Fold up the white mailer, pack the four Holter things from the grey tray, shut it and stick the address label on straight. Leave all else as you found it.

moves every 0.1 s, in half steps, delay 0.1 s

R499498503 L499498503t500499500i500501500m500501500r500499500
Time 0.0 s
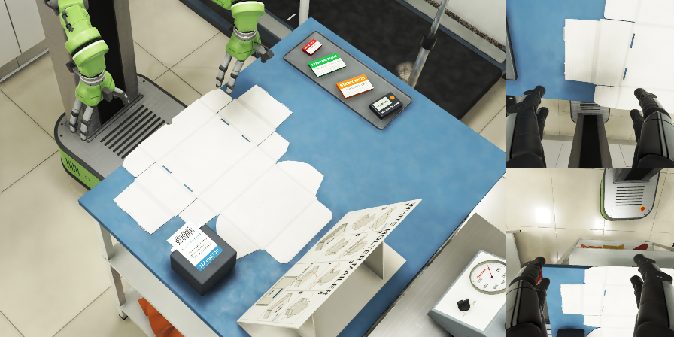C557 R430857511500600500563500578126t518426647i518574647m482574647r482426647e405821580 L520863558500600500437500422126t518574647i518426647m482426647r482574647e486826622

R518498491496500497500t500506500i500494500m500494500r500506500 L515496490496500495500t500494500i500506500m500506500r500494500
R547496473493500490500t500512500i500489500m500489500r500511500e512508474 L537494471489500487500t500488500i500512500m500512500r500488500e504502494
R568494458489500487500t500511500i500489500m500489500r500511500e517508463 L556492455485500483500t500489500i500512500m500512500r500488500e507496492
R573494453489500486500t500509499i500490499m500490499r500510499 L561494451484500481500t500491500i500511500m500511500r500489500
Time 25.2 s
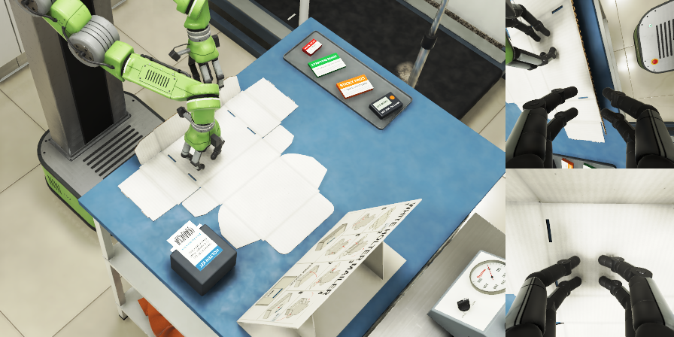C557 R496889503500600499568500573026t518479647i518521646m482522647r482479647e428820539 L497868550514595473459531586036t518526646i518474647m482474647r482526646e456831632

Ri500507503
Rt500491502r500499501 L502502499503502501500
Rm500504502
Rt500492502 L502502499502504499500t500498500i500503500m500503500r500498500
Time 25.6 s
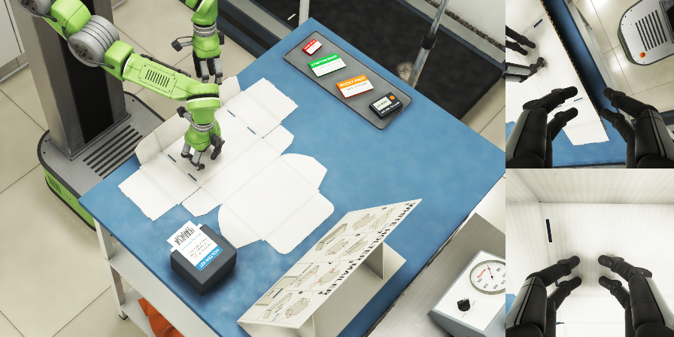C557 R496889503501600499568500573026t518478647i518520647m482521647r482479647e428820539 L497867553507597476471525593036t518526646i518474647m482474647r482526646e457830631

R495532503501504502500t500493502m500504502 L504506509507526497500t500496500i500505500m500505500r500496500
R497532504501506502500t500494502r500500501 L508510521511548495500t500496500i500505500m500505500r500496500
Rt500495502m500503502 L512512525513562494500t500496500i500505500m500505500r500496500
R496532502503502501500 L513512527514564491500t500496500i500505500m500505500r500496500
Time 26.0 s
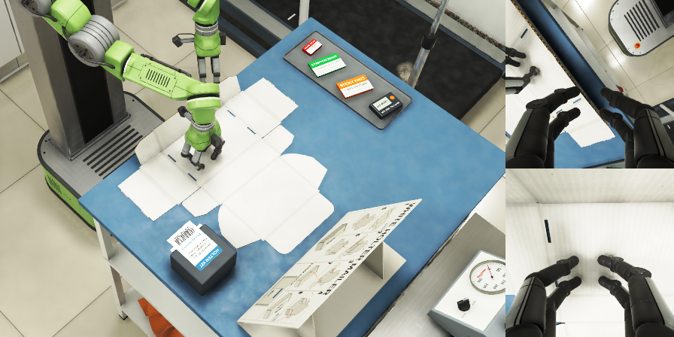C557 R496889503500600499570501572027t518477647i518520647m482521647r482478647e428820539 L498868557505598480493521598028t518522646i518478647m482478647r482523646e457831631

R495532503503502501500t500497501r500501500 L513512527514564491500t500496500i500505500m500505500r500496500
Rt500498501m500503501 L513512527514564491500t500496500i500505500m500505500r500496500
L513512527514564491500t500496500i500505500m500505500r500496500
Rt501499501r500502500 L513512527514564491500t500496500i500505500m500505500r500496500
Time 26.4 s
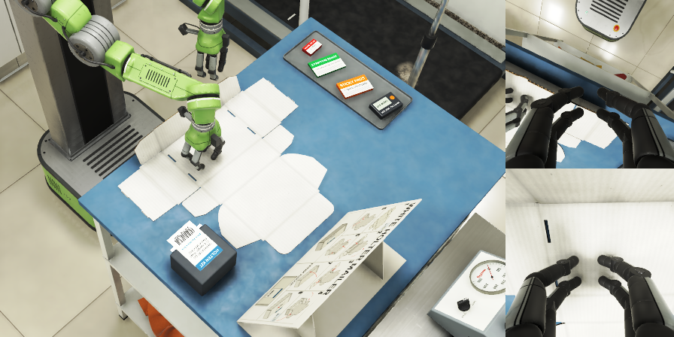C557 R496889503500600499570500571027t518477647i518520647m482521647r482479647e428820539 L500870563503599487539511591017t518518646i518484647m482484647r482518646e457831631

Rt501500501 L510512526514564493500t500496500i500506500m500506500r500496500
Rm500502501 L512514525513562494500t500496500i500506500m500506500r500496500
Rt501501500i500508502r500502500 L517526521509554496500t500496500i500506500m500506500r500496500
L520540515506548499500t500496500i500506499m500506499r500496500
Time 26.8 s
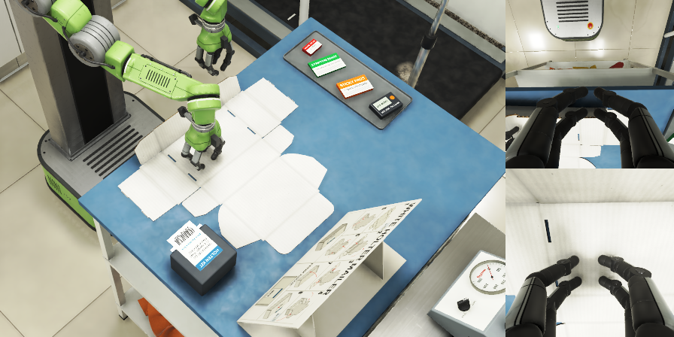C557 R496889503500600499570500572027t519477647i518520647m482521647r482479647e428820539 L502872569504600493575501566006t518513646i518490647m482490647r482514646e456832632

Rt500502500m500501501r500502500 L522552509504542503500t500496500r500496500
R495532504 L525556506501536506500t500496500i500503500m500503500r500496500
Rt500502500 L531550496496534506500t500496500r500495500
Rt500503500 L541538484491532504500t500495500r500495500
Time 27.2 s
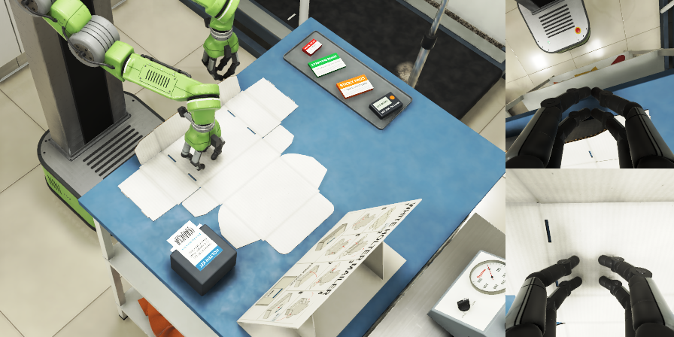C557 R496889503500600499570500572027t519478647i518521647m482522647r482480647e428820539 L506883571499600494591503542000t518508647i518494647m482495647r482510647e456834632

Rm500500501 L552522470484532503500r500495500
Rt500504500m500499500r500502499 L560508458479530503500t500496498i500508497m500507497r500494497
Ri500507502 L563502452478528504500t500496498i500508497m500507497r500494497
L562502450478522506500i500507497
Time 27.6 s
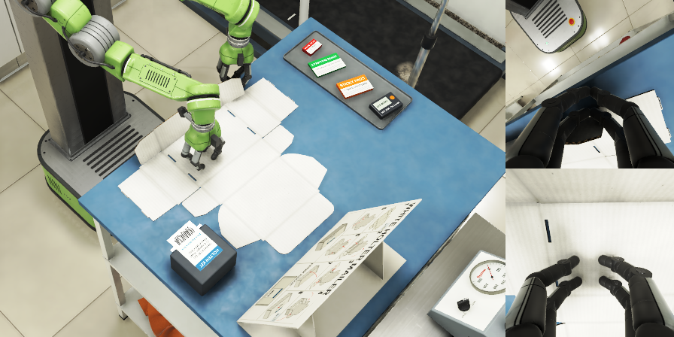C557 R496889503500600499570500572027t519478647i518521647m482522647r482480647e428820539 L516886565494598483597510520000t518507647i518494648m482495647r482507647e462835626

Rt500505499m500498500r500499500 L553502450480504514500t500495498i500507497r500494498
Rt500505500 L540500449482484522500
Ri500506503 L518500451487464528500i500506497
R495532504t500506500m500497501 L501500451492452533500t500496498m500506497r500495497
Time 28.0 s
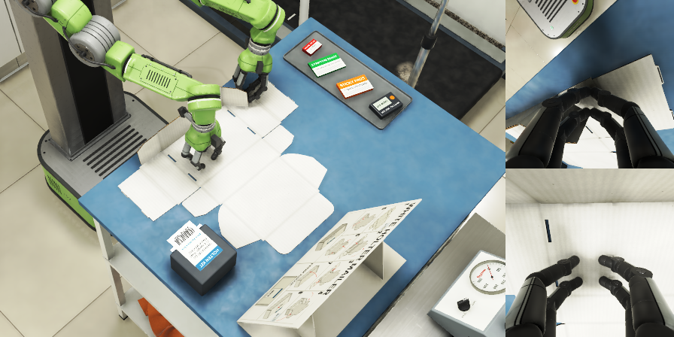C557 R496889503500600499570501572027t519478647i518521646m482522647r482480646e428820539 L525886555483594470595524519000t518507647i518495647m482495647r482507647e473833619

Rt500506499 L485502447496446538500
Rt500507499 L478502442500448536500
Ri500506502m500497500 L466504439504458531500m500505498
Rm500497500 L458502440507468523500i500505497
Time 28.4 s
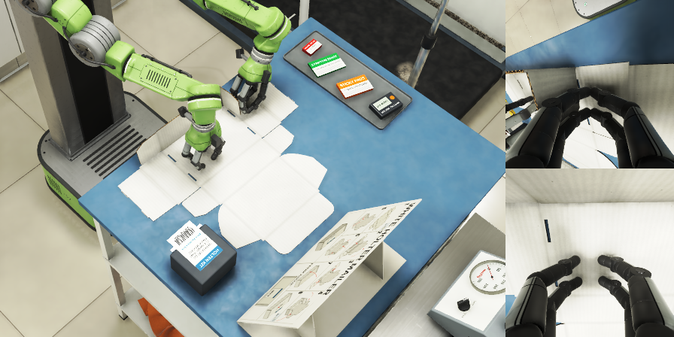C557 R496889503500600500570500572024t519480647i518520647m482521647r482480646e428819539 L522886544473588460574545550000t518507647i518495647m482496646r482508646e478831616

Rt500505499 L447504455506482513500t500497498r500495498
L445502469
L464502484i500505498m500504498
L493500495
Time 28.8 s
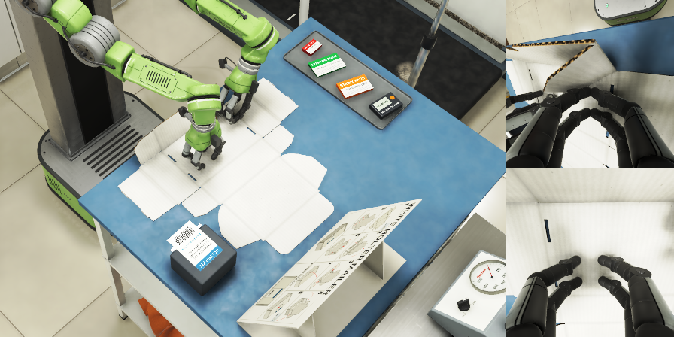C557 R496889503500600500570500572023t519480647i518520647m482521647r482480646e428820539 L511886536471587460564549559000t518507646i518495646m482495647r482508646e475831614

Ri500507502 L527500514i500504498
Rm500496500 L552498530
L567492537499500503500
L569486537497500504500
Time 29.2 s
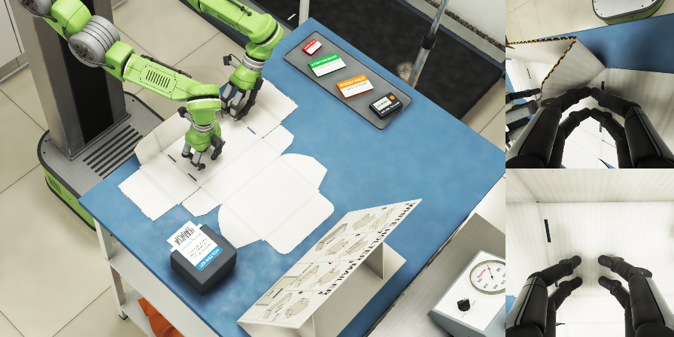C557 R496889503501600500570500572024t519481647i518520646m482521647r482480646e428820539 L517886540470586459564549559000t518507646i518494646m482495647r482508646e476831614

L568482534497500504500r500496498e538494500
Rt499504499 L560484531t500497499
L541488520499500503500
Rm500495500 L524492508i500504498m500504498
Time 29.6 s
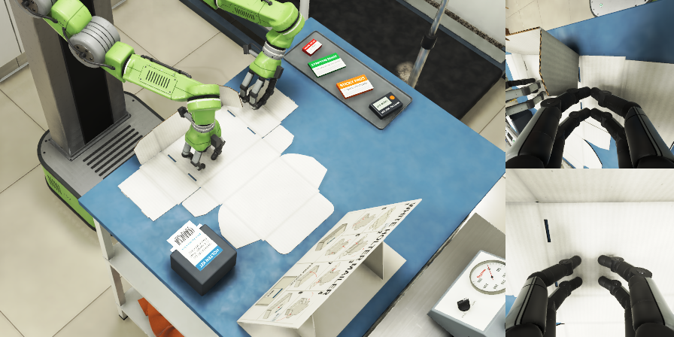C557 R496889503501600500570500572023t518481646i518520646m482521646r482480646e428820539 L529882547469585458563552558000t518507646i518494646m482495646r482508646e483829614

L510500502t500498498
Rt500503500
Rt500502500i500508503r500500501
hold
hold
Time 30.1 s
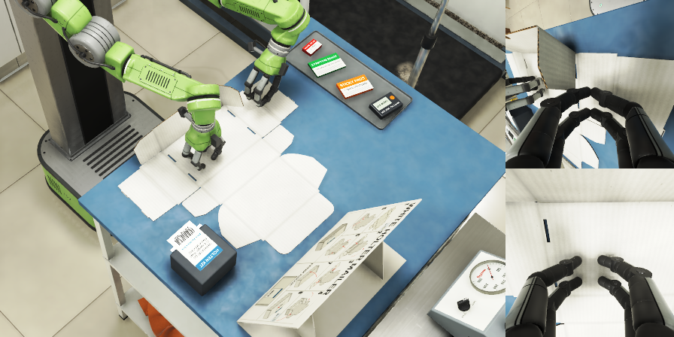C557 R496889503501600500570500572022t518481646i518519646m482520646r482480646e428820539 L531881548468585457563553557000t518508646i518495646m482495646r482508646e485828614

Rt500501500 Lm500503498
hold
L502504495
L503506492
Rt500501500i500509503r500501501
hold
Rt500500501
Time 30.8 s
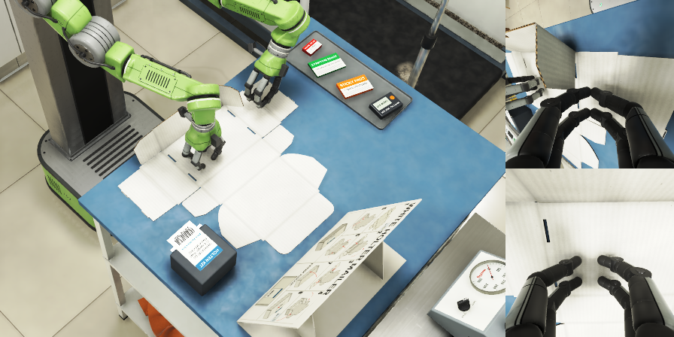C557 R496889503501600500570500572022t518481646i518519646m482520646r482480646e428821539 L531882548468585457563553557000t518508646i518495646m482495646r482508646e486828614

Rm500497500
R495520503 L515494486498502501500t500499500i500501499m500502499r500498499
R495500503 L546482462495502503500t500508501i500491501m500492501r500508501
R492486511504502500500t500499500i500509503 L569478444493502503500t500519501i500479501m500480501r500518501
R487484528508502494500t500499500m500501500 L570486442t500521501i500476501m500476501r500521501
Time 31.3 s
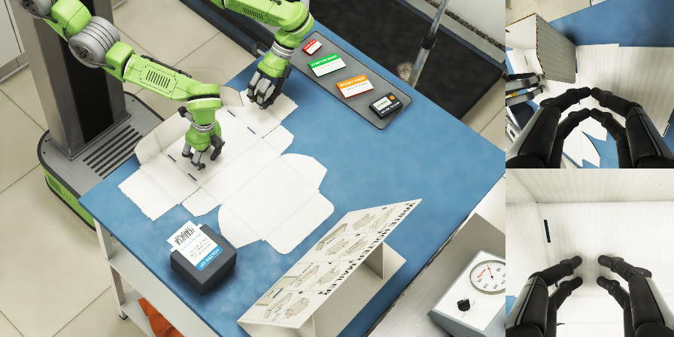C557 R496889503500600500570500571024t518481647i518521647m482518647r482481647e428821539 L535880544467584456563554556000t518509646i518493646m482494646r482509646e490826612

R482488545512500488500i500498499m500502500 L557502448496500500500i500483500m500482500r500516500
R475494554513500485500t500499500i500493498m500503500r500499499 L548516448r500508500
R479500544512500488500 L534528457t500501500i500498500m500497500
R488516521 L516530470
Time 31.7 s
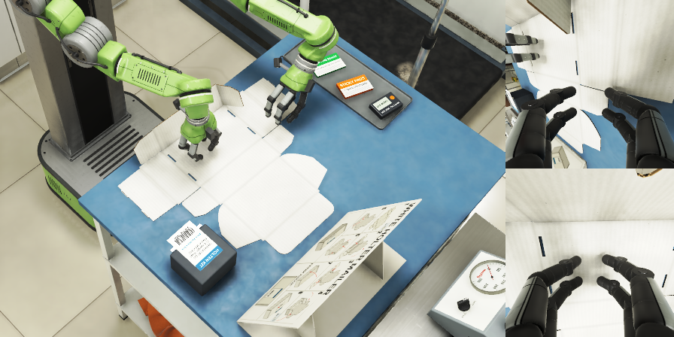C557 R493886511507600507570490571028t518480647i518525648m482519647r482481647e420824543 L549881532465581454562557554042t518530647i518471647m482471647r482529647e506814602

R497530504i500498499 L499528480m500501500r500499500e524460475
R500536500 L488518484e504484485
R499536503 L487504486503500496500t500499500i500501500e488504493
R498536505r500498502 L486496489508498494500t500498500
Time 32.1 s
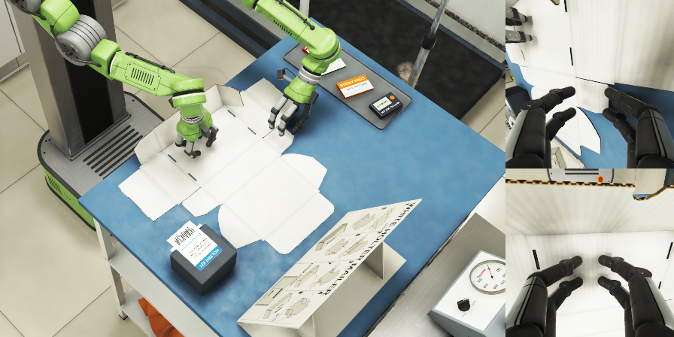C557 R492889513509599509570487570022t519483645i518520647m482520647r482482645e418824544 L550885527466582454563557553043t518530647i518471647m482471647r482529647e512805596

Rt500496503 L488490488511498490500
Rt499495504r500496503 L489486487514496487500t501493499
Rt499494504 L489484486515496486500t501491499
Rt499493505r500495504 L486482485516496483500t501490498
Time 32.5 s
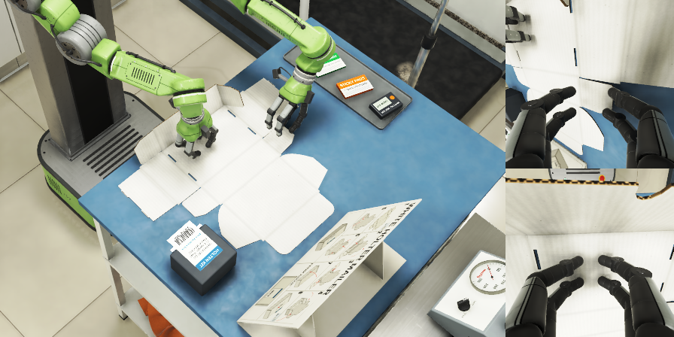C557 R492889513508599508570488570020t519484644i518520647m482520647r482483644e419824543 L548882526472587459566548558047t518534648i518472647m482471647r482528647e506811596

Rt499492505r500494504 L485482483518498482500t501489498
Rt499491505 L482486482519496484500t501488498
Rt499491504r500493504 L483488479519496484500t501488498
Rt499490504 L481492478519496484500t500487497
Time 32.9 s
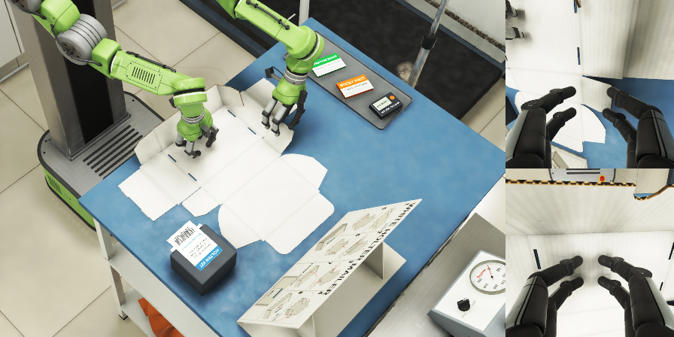C557 R492888513508599508570489570021t519483646i518520647m482520647r482482646e419824543 L547878524485594470570531564044t519532647i518472647m482471647r482528647e499813593

L485490478518496482500t500499500
Rt499489504r500492504 L486490480518496482500t499505501
L488492479518498482500t499507502
Rt498488505 L488494479517498485500
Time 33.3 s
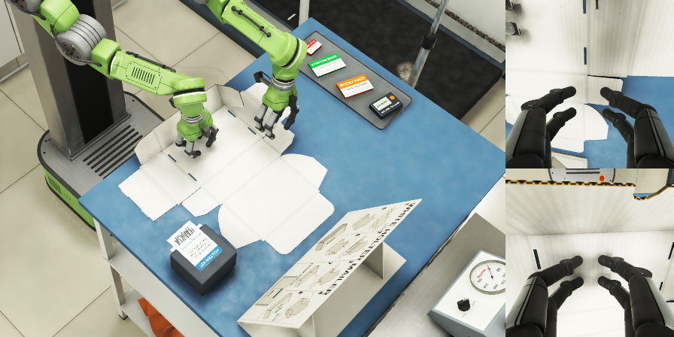C557 R492888513509599508570488570021t519483646i518520647m482520647r482482646e419824543 L543876521498598483571514569036t519524646i518472647m482471647r482528647e494813589

Rr500491504e494506501 L489496483514498487500t500502500e485500478
Rt498487504
Rr500491503 L499502494505500497500
Rt498487504
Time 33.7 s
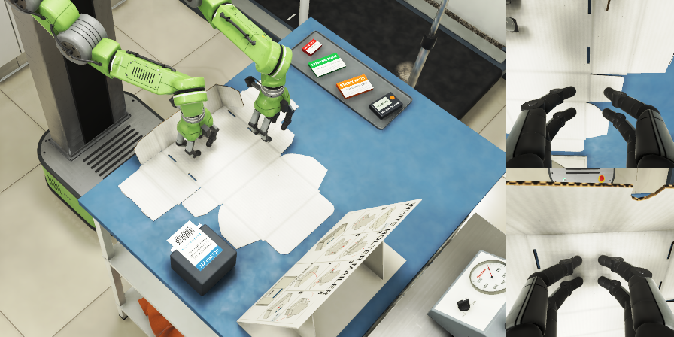C557 R492888513509599508570488570022t519482646i518520647m482520647r482481647e420824543 L541874518507599491571501571040t518528647i518472647m482471647r482528647e491813585

Rt498487504r500491503
hold
Rt498487504r500491503
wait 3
L503504496500500500500
L505504496
Rt497487504
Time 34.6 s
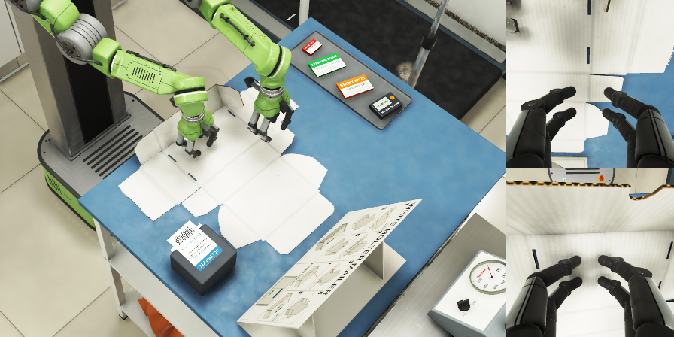C557 R493888513509599508570488570024t519481646i518520647m482520647r482480647e420824543 L540874518507599493571500571040t518528646i518472647m482471647r482528647e491812584

Rr500491503 L505504496
Rt497488504
hold
L504504498498500501500
Rt498488503 L505506511493500508500
L509508527484502517500
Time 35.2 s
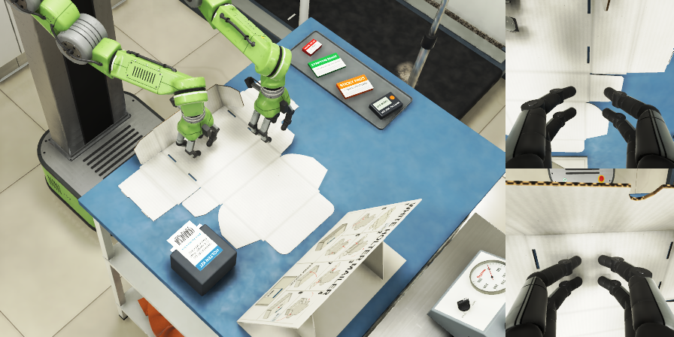C557 R493888513508599508570488570024t518481646i518520647m482520647r482480646e420823543 L541874518507599492571500571040t518528646i518472647m482471647r482528647e491812584

L509510536480504523500
L511508537478504524500
L510508535478504524500
Rt498489504r500491504 L509508536478504524500
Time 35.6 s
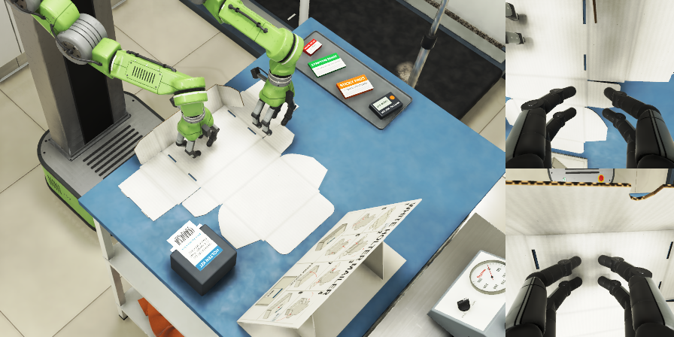C557 R493888513509599508570488570024t518480646i518520647m482520647r482480646e420824543 L541875525494598479571519568040t518528646i518472647m482471647r482528647e493816593

R494538501 L508508534478504524500
L508508534478502524500
Rt499489504 L510508535478502524500
Rt499489504r500490504 L509512533480504523500
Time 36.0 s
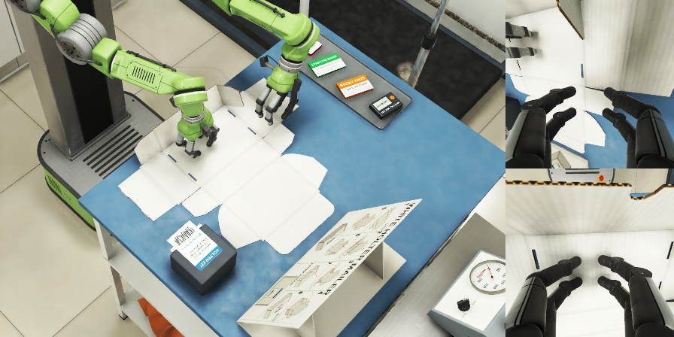C557 R493888513509599508570488570023t518481646i518520647m482520647r482480646e420824543 L542876532478591464568540561040t518528646i518472647m482471647r482528647e496819601

L519516515484504517500
L529522490488502512500
L541530465
Rt499490504 L545534451
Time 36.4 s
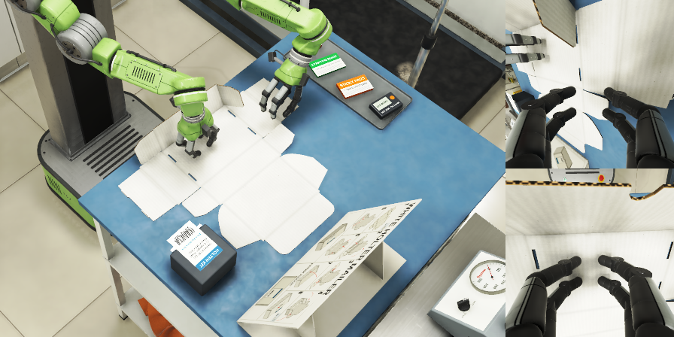C557 R493888513509599508570488570024t518481646i518520647m482520647r482480646e420824543 L545878536466582454563556554040t518528646i518472647m482471647r482528647e502817604

Rr500490504 L531534458
L513534472e535442467
L497526479e513470480
Rr500489504 L490510480e493498490
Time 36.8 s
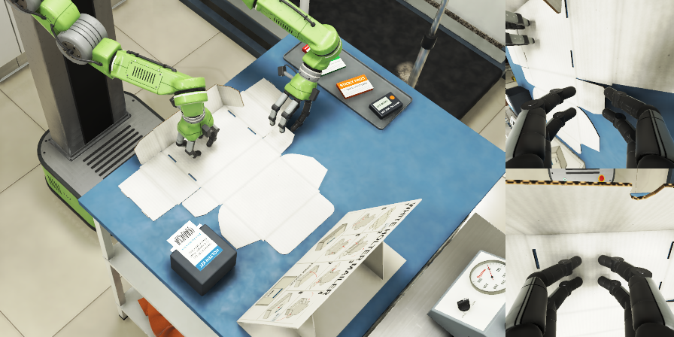C557 R493888513509599508570488570023t518481646i518520647m482520647r482481646e419823543 L550885529465581454562557553040t518528646i518472647m482471647r482528647e513805596

L489500481505500496500e473528500
Rt499490504 L489492481509498491500t500499500i500502499m500501499e462540503
L489486481512498488500t500494499i500507498m500507498r500491498e457540503
Rr500490504 L487482482515498486500t500491498i500510498m500509498r500487497e458532500
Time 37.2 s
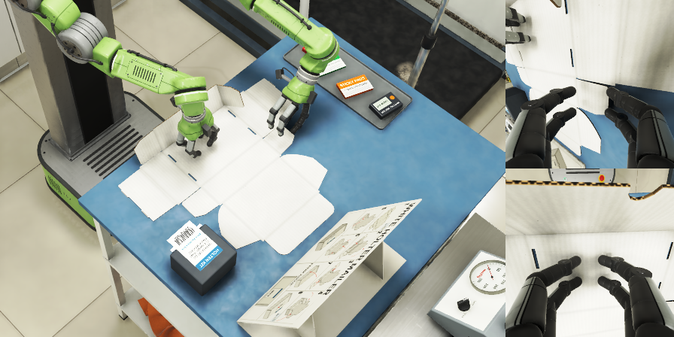C557 R493888513508599508570489570024t518480646i518520647m482520647r482479647e420823543 L550884527468584456564553555044t519532647i518472647m482472647r482532647e510807595

Rt499491503 L486482480516496483500
L483484479518496482500i500504499
Rt499491503 L481486478518498482500r500491498
Rt499492503 L480488477519498484500
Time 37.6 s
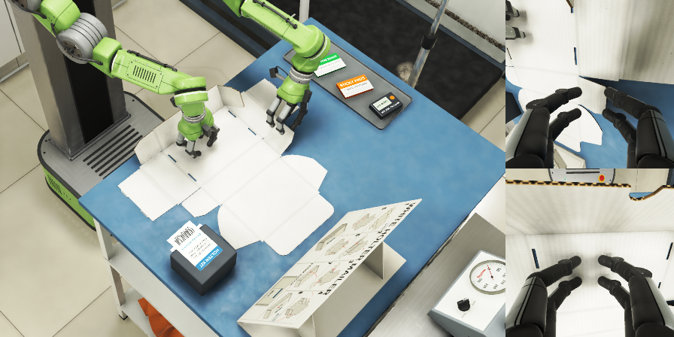C557 R493888513509599508570489570024t518480646i518520647m482520647r482479647e420823543 L549880525480592466568538562031t519528646i518481645m482480645r482528646e502813594

L479490475519498484500t500496500
Rr500491504 L478494473519498484500t500498500i500497501m500498501r500496500
L476496474516498483500t500499500i500496501m500496501r500498500
Rt500492503 L476498474516496483500t499500500i500495501m500495501r500499500
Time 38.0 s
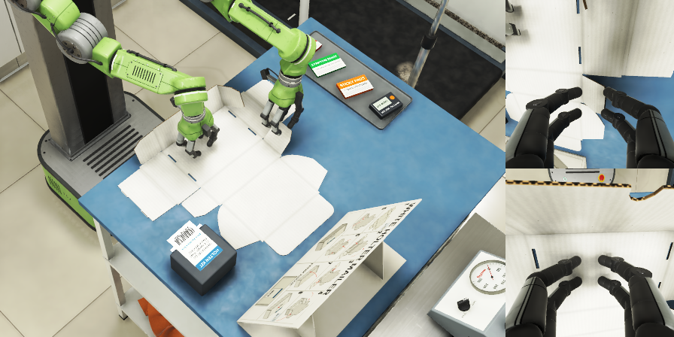C557 R493888513509599508570488570024t518480646i518520647m482520647r482480647e420823543 L546876523493597479571520567030t519527646i518481645m482480645r482526646e497813590

L479500475517496485500i500496501r500499500
L482502477516498488500t500499500i500497501m500497501r500499500
L487504482511498490500t500497500i500499500m500499500r500497500
L492506488t500494499i500504499m500504499r500493499
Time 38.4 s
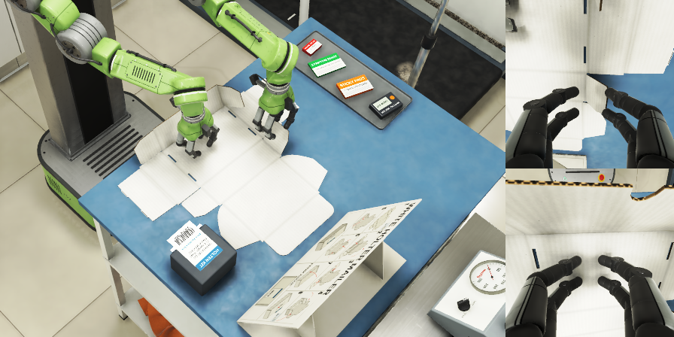C557 R493888513509599508570488570023t518481646i518520647m482520647r482480647e419823543 L542874519505599490571503570038t518530646i518476646m482476646r482528646e492812585

L497508493502500499500t500493499i500505499m500506499r500492499
Rr500489504 Lm500505499r500492499
Li500501500m500501500r500496500
Lt500499500i500497500m500497500r500499500
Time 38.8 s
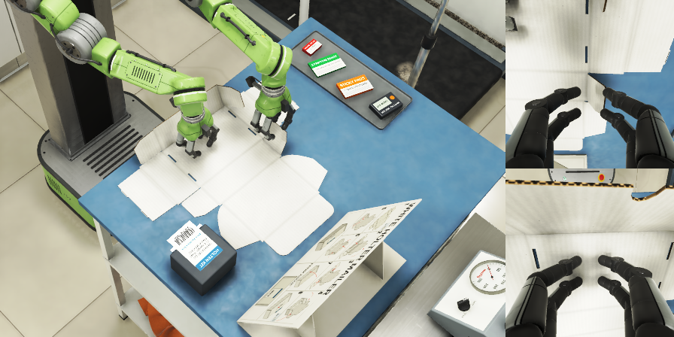C557 R493888513509599508570488570023t518481646i518520647m482520647r482480647e419823543 L542873518508599493571499570030t518526646i518480645m482480645r482524645e491811584

Rr500489503 Li500496501m500496501r500500501
Lt500500501i500496501m500496501r500501501
Lt500500501i500497501m500497501r500501501
Li500497500m500497500
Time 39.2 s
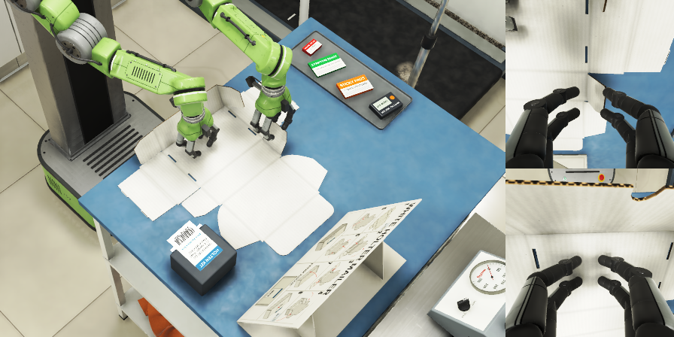C557 R493888513509599508570488570023t518481646i518520647m482520647r482480647e420823543 L542873518508599493571499570034t518527646i518477646m482477646r482525646e491811584

Lt500499500i500498500
Lm500498500
L504510500498500505500r500500499
Rr500489504 L521506516494500519500
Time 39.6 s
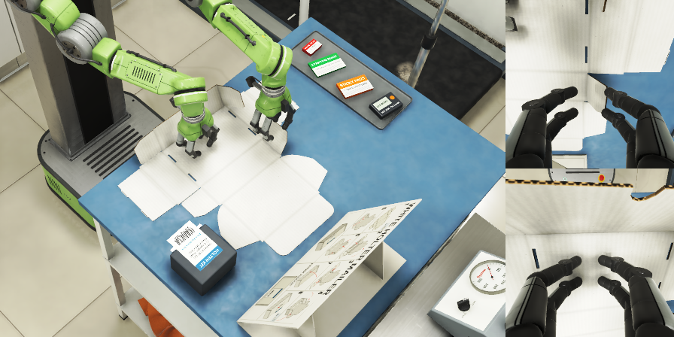C557 R493888513509599508570488570023t518481646i518520647m482520647r482480646e420823543 L542873518508599493571499570039t518529647i518474646m482474646r482527647e491811584

L540510532489502532500
L557524544480502541500t500499500i500498501m500498501r500501501
Rt500491503r500488504 L554540543474502542500
L533550526474500537500
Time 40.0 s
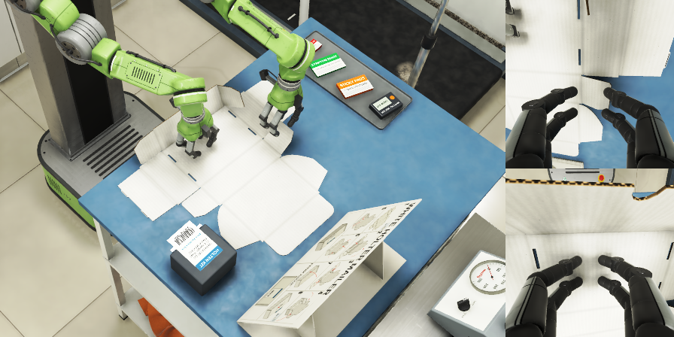C557 R493888513509599508570488570023t518482646i518520647m482520647r482481646e420823543 L547875524489598485570518569038t518527647i518474646m482473646r482527646e501808587

L512550506476500529500i500499500
Rr500488504 L494538492475500521500e556438493
L483516484468500518500e514492515
L475490476473500509500
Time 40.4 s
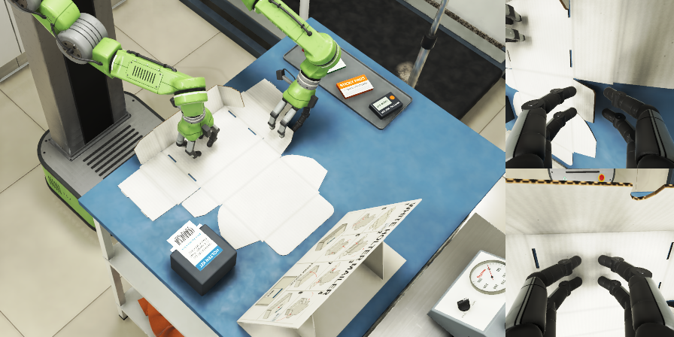C557 R493888513509599508570488570023t519481646i518520647m482520647r482480646e419823543 L550884527468589468564545562039t518528647i518472647m482472647r482528647e514797588

L467468474490500498500
L457454467507500488500
L448460461517498481500
L443474452522498476500
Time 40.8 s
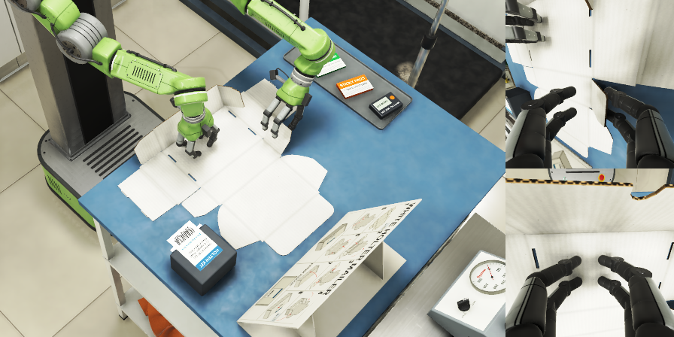C557 R493888513509599508570488570024t519481646i518520647m482520647r482480646e419823543 L544878522468586460563551558040t518528647i518472647m482472647r482529647e505809593

L444490445524498477500
Rt499491504 L449506445522498481500r500499499
L456522450515498486500
Rt499491504 L469528464509500491500
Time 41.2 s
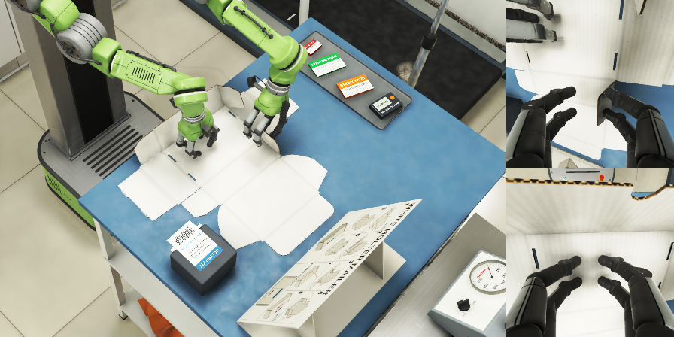C557 R493888513509599508570488570023t519481646i518520647m482520647r482480646e420823543 L533875512483595474569531566041t518529647i518472647m482472647r482528647e494811587

L486518480t500499499
L504506500504500498500
Rr500487505 L527502520511500499500t500498500
L544502532517500498500t500499500
